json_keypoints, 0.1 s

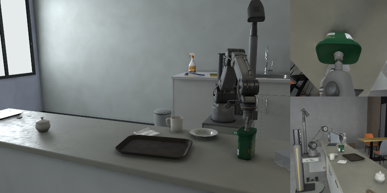R 571 207 125, 0 0 -100, -99 -11 0, 0. Base. Camera 1840 343 515, -87 -45 -18, -45 89 -2
{"arm": {"points": [570.7, 207.0, 245.1, 580.7, 208.2, 125.1, 560.8, 206.0, 125.0]}, "base": [0.0, 0.0, 0.000]}

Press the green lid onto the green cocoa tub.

{"arm": {"points": [570.4, 206.9, 237.0, 580.7, 208.2, 117.1, 560.8, 206.0, 117.0]}, "base": [0.0, -0.2, 0.000]}
